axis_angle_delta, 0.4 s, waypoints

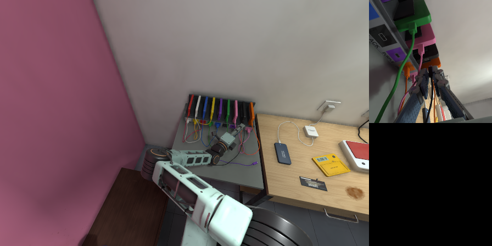R 622 -40 92, 85 -53 1, -1 -1 100, 11. Base. Camera -5 154 787, 63 16 -76, 24 -97 0

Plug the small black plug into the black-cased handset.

position: 0.5 0.0 -0.5; rotation: 0.55 0.73 0.40 0.3; gripper: 0.0
base: 0.0 0.0 0.0
